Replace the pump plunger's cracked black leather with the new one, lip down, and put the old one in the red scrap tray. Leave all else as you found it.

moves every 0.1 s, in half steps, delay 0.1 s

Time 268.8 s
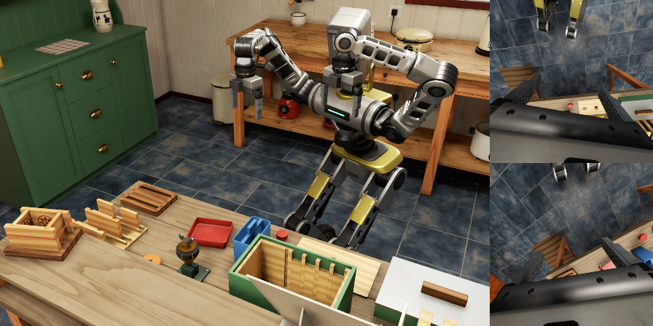C532 R499659588500600500566500424110e515620657 L570648565500600500566500425110e636618550

hold
R500494500 L500494500
R500480500e500482500 L500480500e500482500
R500464500e500464500 L500464500e500464500
R500454500e500456500 L500454500e500454500
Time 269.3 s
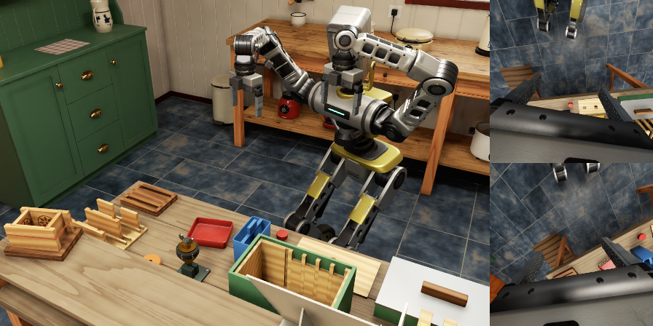C532 R499656588500600500566500425110e515619657 L570644565500600500566500425110e636617550

R500454500e500456500 L500454500e500456500
R500462500e499456502 L500462500e501458498
R500476500e499468502 L500476500e502470497
hold
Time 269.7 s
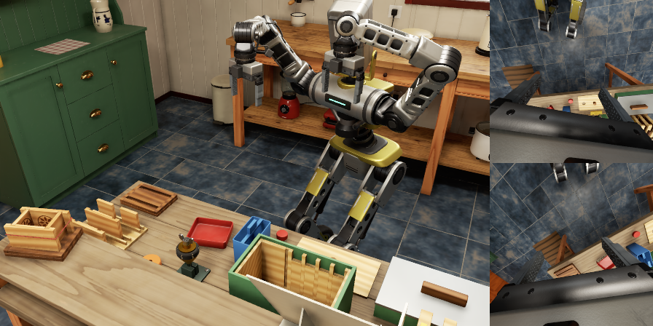C532 R499647588500600500566500424110e515609657 L570635565500600500566500425110e636607550

hold
hold
hold
hold
B504500501
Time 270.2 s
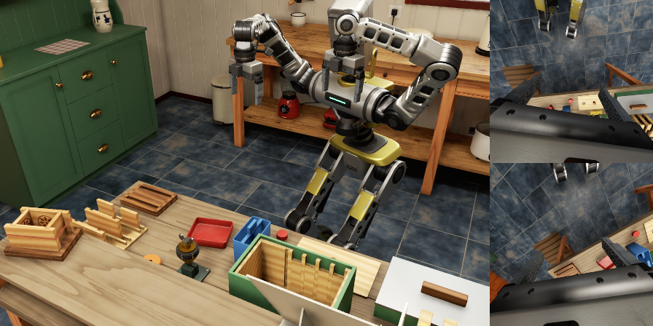C532 R499646588500600500565500424110e515607657 L570635565500600500566500425110e636606550

B513500504
B524500507
B533500510
B542501512
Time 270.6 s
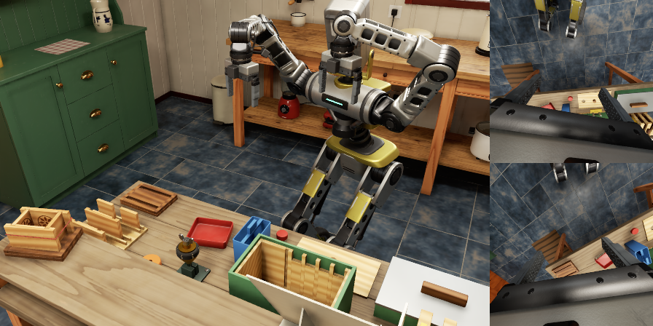C532 R494646583500600500567500425110e511607653 L566635560500600500567500426110e633606547

B550501515
B557501517
B562501518
B565501519
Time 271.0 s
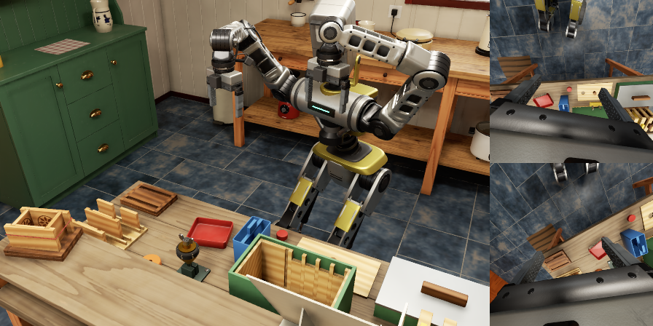C532 R481646563500600500570500429110e496607635 L554635544500600500570500429110e622606534

B568501520
B569501520
B569501520
B566501520
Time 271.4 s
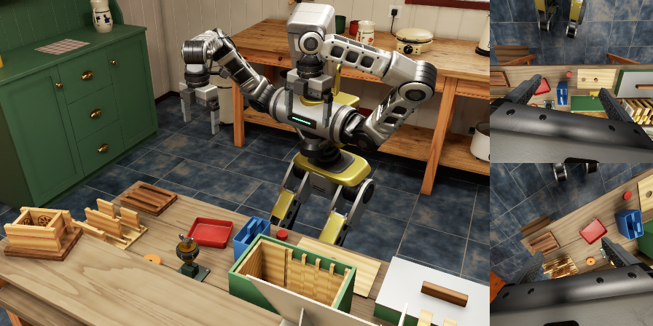C532 R464646536500600500574500433110e475607609 L538635521500600500574500433110e607606516

B563501519
B558501517
B551501515
B544501513
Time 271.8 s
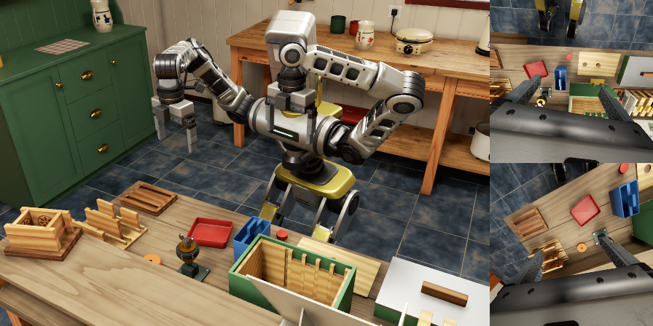C532 R451646510500600500578500437110e457607583 L525635500500600500578500437110e594606498

B535501511
B526500508
B516500505
B507500502
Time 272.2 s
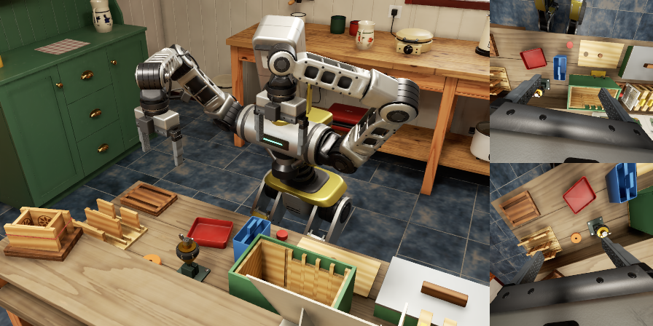C532 R444646496500600500579500439110e447607568 L519635488500600500580500439110e587606487

hold
hold
hold
hold
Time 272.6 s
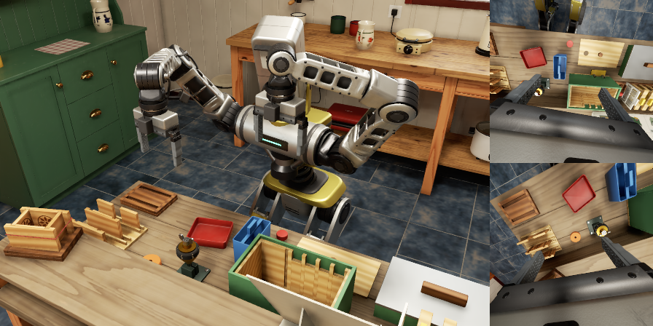C532 R444646496500600500580500439110e446607566 L519635488500600500580500440110e587606486

R495522514 L482510494500482500494
R487546530e458512536 L463524486500460500481
R475574549 L437538480500434500500e452494496
R469594560e429534564 L419548474500416500485e435494496
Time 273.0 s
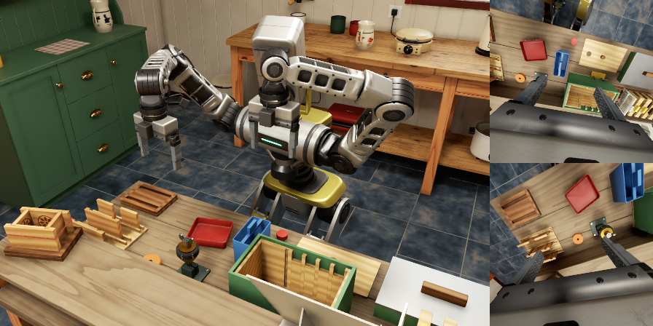C532 R442653500500600500580500439110e442608570 L514638486500600500590500457091e584605486

R471600564e430540565 L410556469500404500500e423498492
R474596561e441542558 L406558468500400500486e416504494
R479572547e459534544 L406558468500398500500e413508499
R487548530 L406558468500398500486e410516496
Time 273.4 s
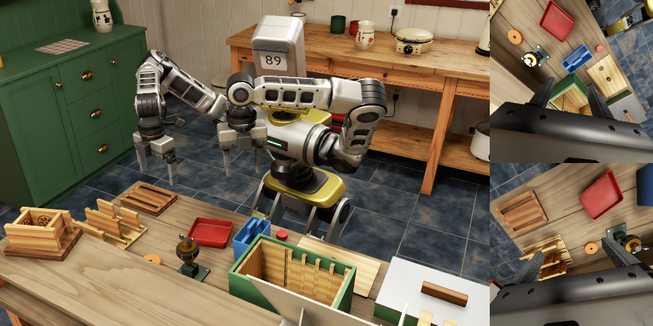C532 R436673513500600500580500439110e428616583 L494650479500600500597500526062e568604485

R493522515 L406558468499396502500e407522500
L406558466499396502486e407534497
L406558468499398502500e405548493
L410558469500404500493e407556497
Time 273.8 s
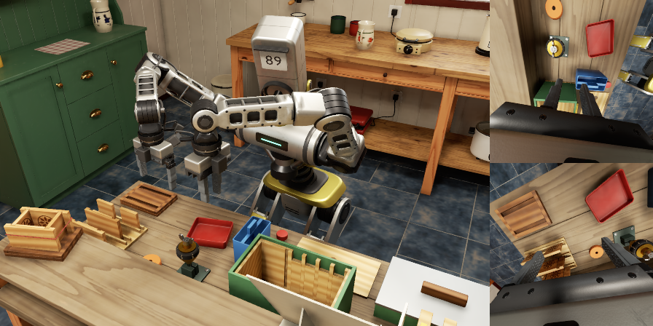C532 R435678516500600500580500439110e425619587 L474662472500600500552500585034e548609484

L425552476500420500500e422552500
L445544483499440502500e445546496
L470530490499468502500
L489518494499488502500
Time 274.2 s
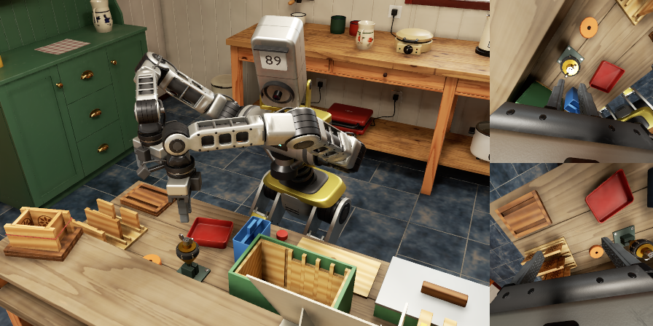C532 R435678516500600500580500439110e425619587 L460673468500600500502500600027e531621484

hold
hold
L500500500
hold
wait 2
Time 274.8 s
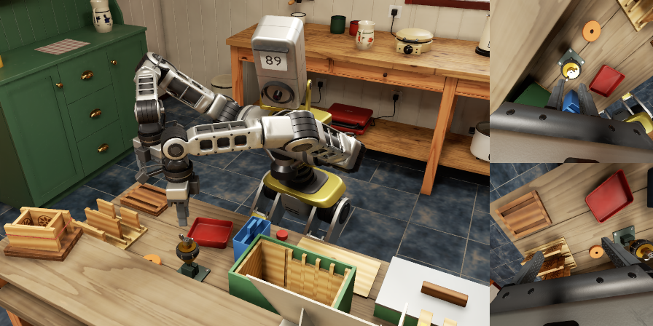C532 R435678516500600500580500439110e425619587 L460675467500600500500500600027e530622483

L500540500500502500500
L500578497500504500500
L500584497
L498562499500494500500
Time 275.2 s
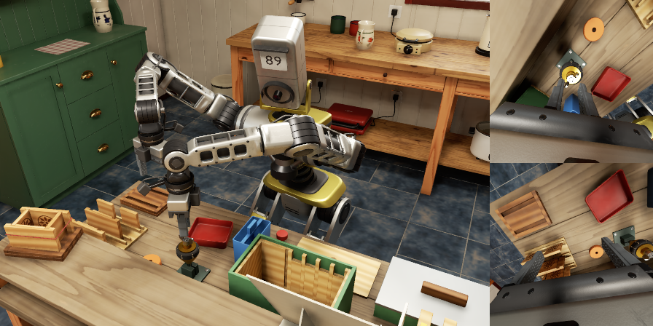C532 R435678516500600500580500439110e425619587 L460685467500600500501500600027e530624481

L500534500500452500500e499514489
L500512500500408500500e500508493
L500500500500386500500
L498494499500388500503e501500498
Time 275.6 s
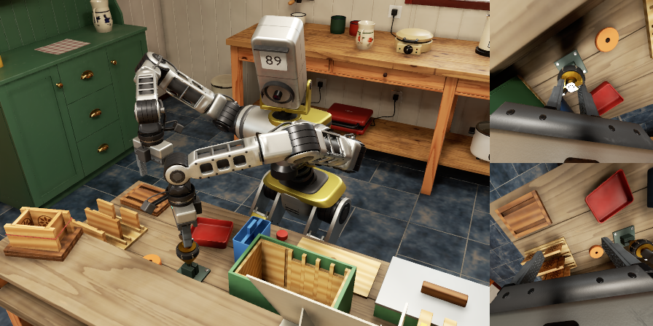C532 R435677516500600500580500439110e425619587 L460691467500600500458500591027e530627479

L500476500500424500500
L502460501500464500500
L505466519500488500500
L508490536500496500470
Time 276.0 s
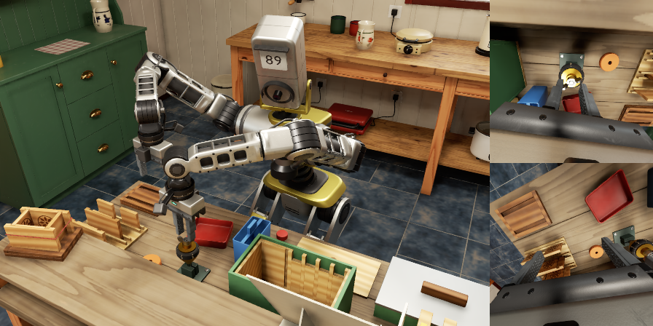C532 R435678516500600500580500439110e425619587 L460686467500600500421500562030e530626479

L495516529
L476528509
L460524480501496498500
L459510458500492500500
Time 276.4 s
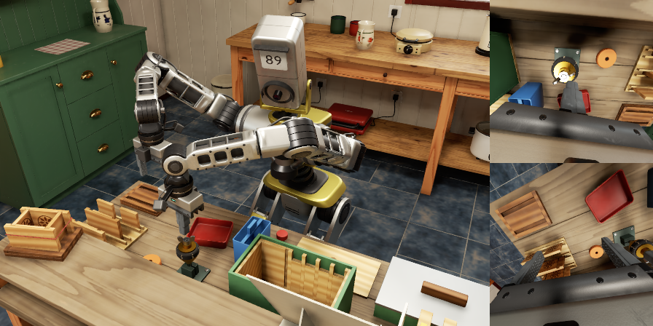C532 R435678516500600500580500439110e425619587 L457689471500600500421500561000e529625481

L490502444499490502500
L529500442500490500500
L560498468500490500500
L569500505500490500500
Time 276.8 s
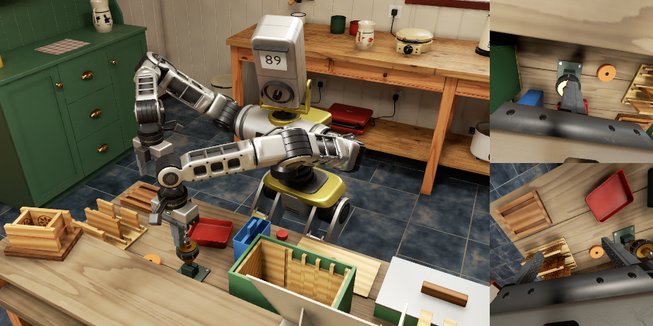C532 R435678516500600500580500439110e425619587 L457689461500600500416500555000e526631480

L549498545500490500500
L516498568500490500500
L474498563500490500500
L442500539501490498500
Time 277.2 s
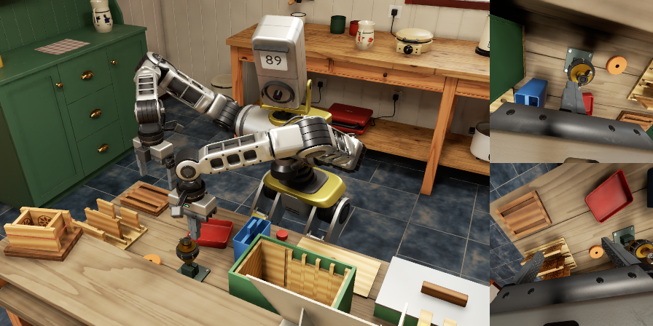C532 R435677516500600500580500439110e425619587 L465689470499600500412499548000e536623477

L431500498501490498500
L442500461500490500500
L483500434499490502500e479542489
L522500431499490502500
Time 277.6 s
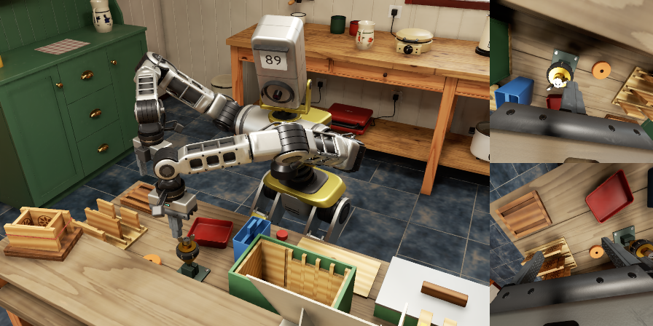C532 R435678516500600500580500439110e425619587 L453689468500600500409500541000e524629482

L556500460500490500500
L570498498500490500500
L555498540500490500500
L525498567500490500500
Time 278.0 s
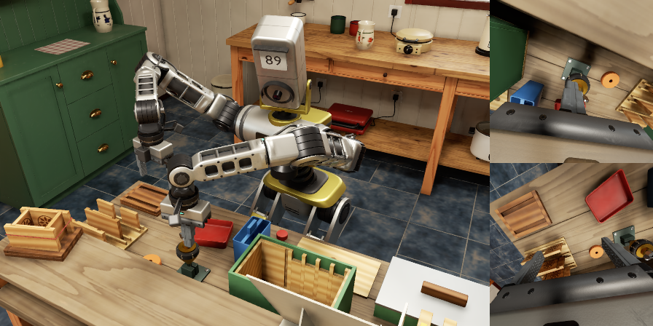C532 R435678516500600500580500439110e425619587 L464689462500600500406500534000e533628476

L480500565501490498500
L446500544501490498500
L432500503501490498500
L439500468500490500500
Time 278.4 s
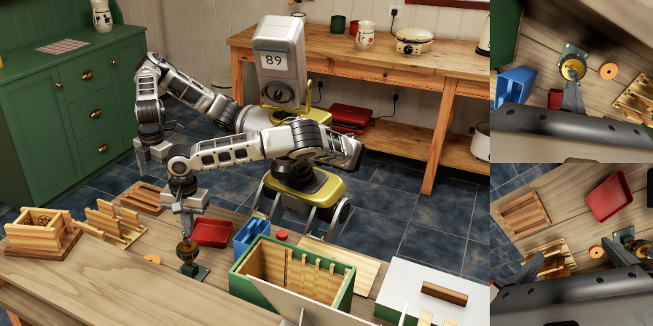C532 R435677516500600500580500439110e425619587 L459689473500600500404500527000e532625479

L476500439500490500500
L517500432499490502500
L551498453499488502500
L568498489500488500500
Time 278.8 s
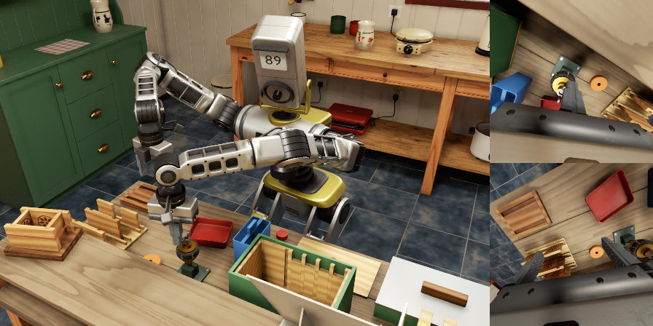C532 R435678516500600500580500439110e425619587 L456689461500600500402500519000e525632480

L559498532500490500500e563450490
L531498564500490500500
L488498569501490498500
L451500551501490498500
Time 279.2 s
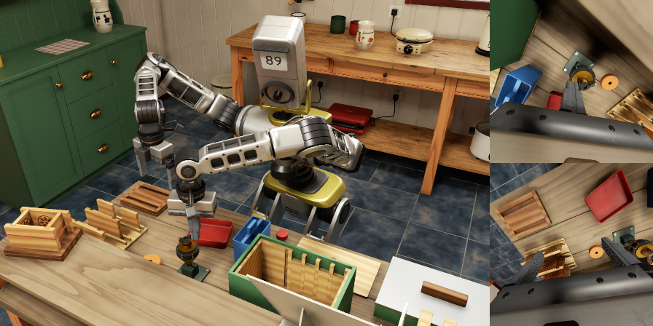C532 R435678516500600500580500439110e425619587 L466688469500600500401500511000e537623477

L433500509500490500500
L435500473502490501500
L469500441502490501500
L509502432499490502500e501526476
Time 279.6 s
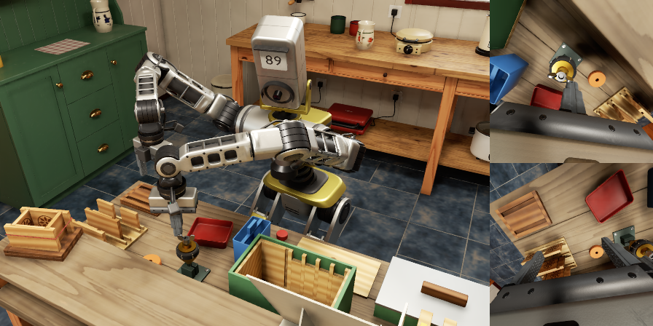C532 R435677516500600500580500439110e425619587 L453688469500600501400500503000e525628483

L547500448499490502500e545494461
L566500483500490500500e571468463
L561498526498490499500
L538498559498490499500
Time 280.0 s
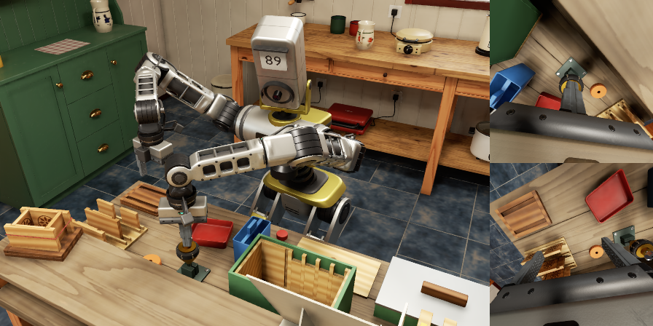C532 R435677516500600500580500439110e425619587 L463688461500600500400500496000e532628477

L495498566500490500500
L459500554500490500500
L439500517501490498500
L442498481503490500500
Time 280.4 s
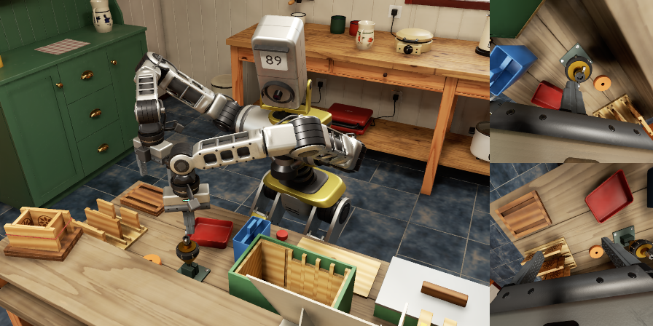C532 R435677516500600500580500439110e425619587 L460688473500600499401500488000e533624479

L465482476502494501500
L497468488500498500540
L521472489499500502540
L535490481499500502540
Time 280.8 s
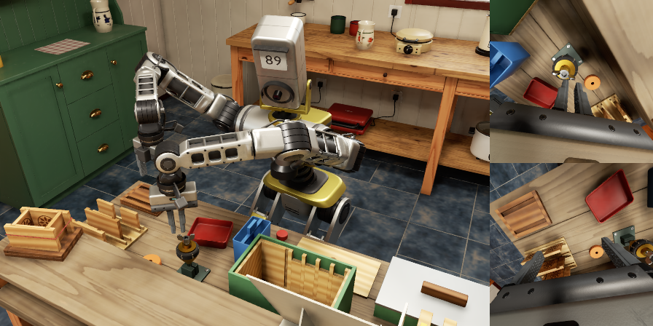C532 R435677516500600500580500439110e425619587 L455684469500600500401500484028e525628482

L527500485500500500517
hold
hold
hold
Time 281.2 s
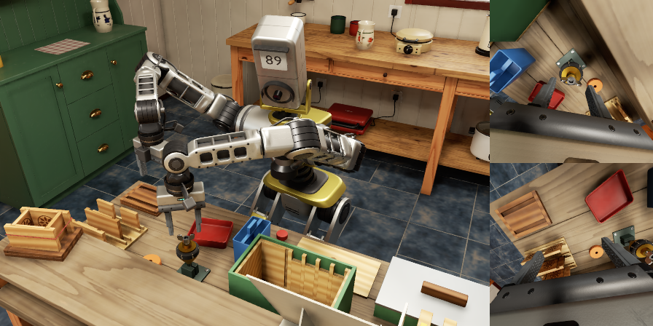C532 R435678516500600500580500439110e425619587 L459683467500600500401500484057e531625480

L501514498500504500500
L501528498500508500500
L501534498500508500500
L500530500500508500500
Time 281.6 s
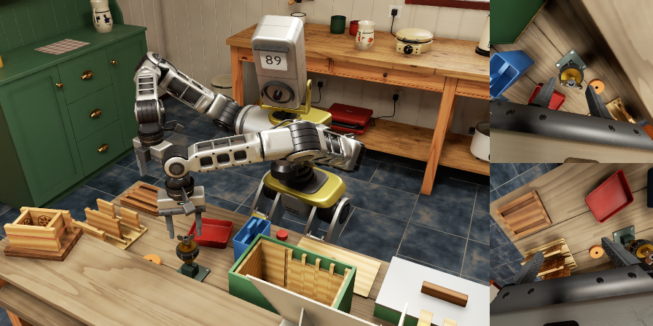C532 R435678516500600500580500439110e425619587 L460687467500600500401500488057e531626479

L500520500
L500510500500502500500
hold
hold
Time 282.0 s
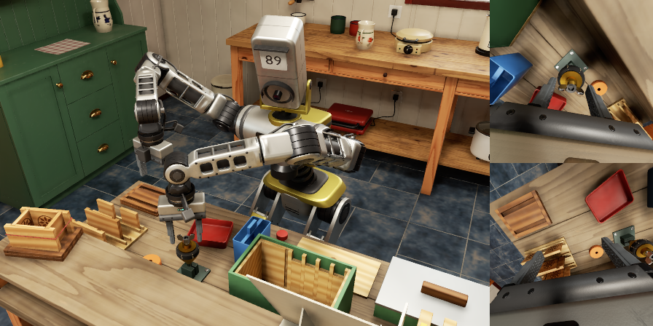C532 R435678516500600500580500439110e425619587 L460691467500600500400500491057e530628478

L500500500500500500460
L500500500500500500460
L500500500500500500460
L500500500500500500490
L500500500500500500490
L500496500500500500490
L500492500
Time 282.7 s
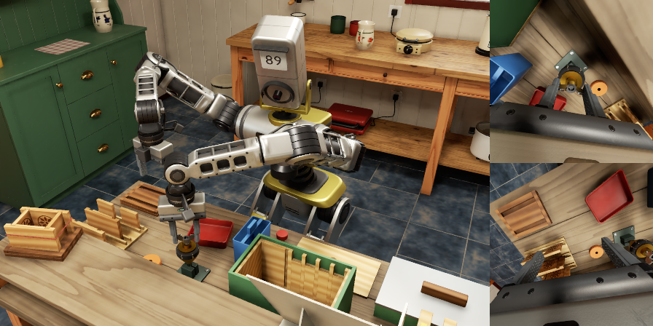C532 R435678516500600500580500439110e425619587 L460691467500600500400500491044e531628478

hold
hold
hold
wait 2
L500486500
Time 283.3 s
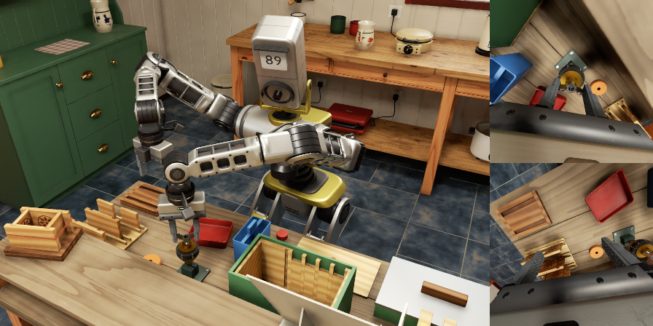C532 R435678516500600500580500439110e425619587 L460690467500600500400500491044e531628478

R502500497500500500491 L507472500
R511502479 L542464502
R524502453500500500483 L586468500
R541502420 L617470499e614448479
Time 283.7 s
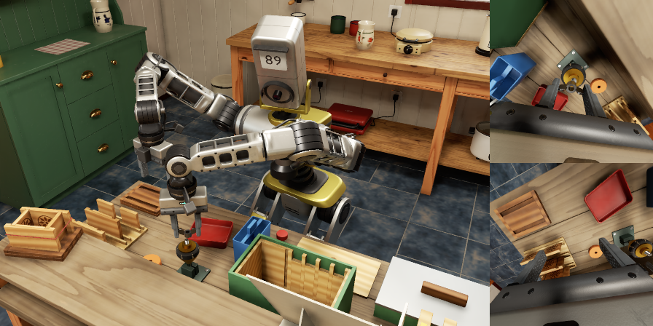C532 R436678514500600500579500439101e425618585 L463685467500600500400500491044e534624478

R551504398500500500481 L628474500e625454485
R557506385 L633474501
R559504379500500500481e563514385 L633476501
R559504379e573526385 L627480502e627510486
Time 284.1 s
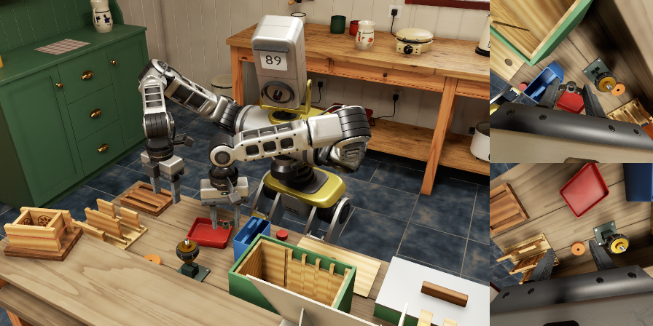C532 R446678494500600501580500439065e433619565 L489679467499600500400499491044e561615474

R556508384499500502492e575538391 L616484503e615524487
R546522407e563542415 L587488501e587528488
R531532436e544538443 L556490500e556528490
R511528469 L528496499e526520492
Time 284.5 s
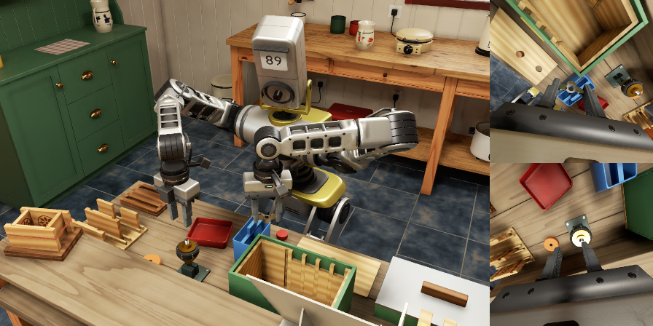C532 R458681471500600501580501439038e449626542 L513675468499600500400499491044e585618472

R501516488
R498506499
hold
hold
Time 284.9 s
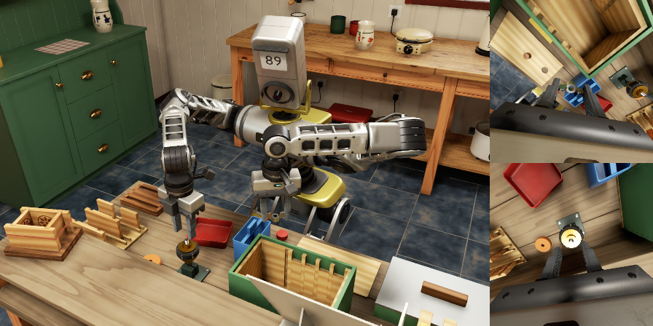C532 R459685467500600501580501439038e451630538 L516675468500600500400500491044e588621471

hold
hold
R502518501
R502536501
R502546501
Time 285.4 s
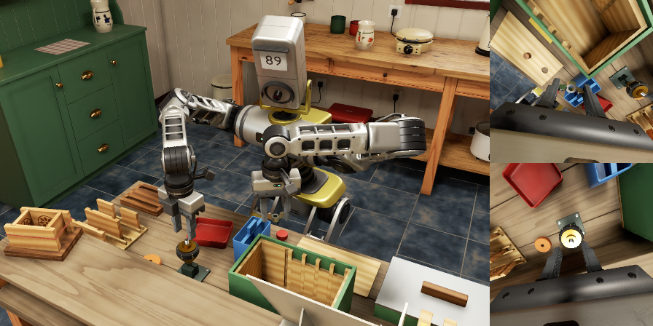C532 R460686467500600500580500439038e451630538 L516675468500600500400500491044e588621471

R500542500
R499528502
R499512502
R500502500
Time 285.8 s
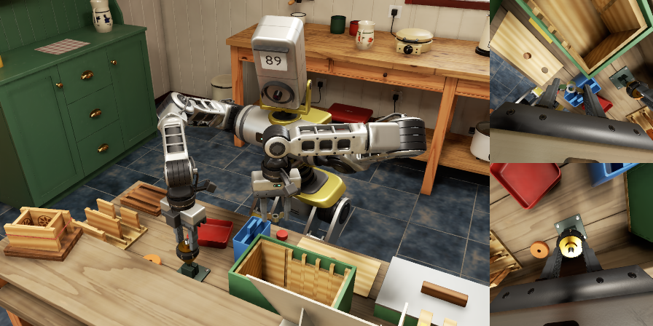C532 R460695467500600500580500439038e449633538 L516675467500600500400500491044e588621471

hold
R500500500500500500462
R500500500
hold
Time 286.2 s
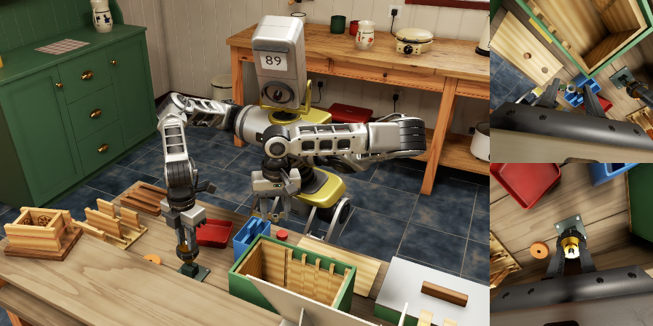C532 R460695467500600500580500439023e449633538 L516675467500600500400500491044e588621471

hold
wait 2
R500468500
R497438508498504499500
R478444546498516499500e476452547
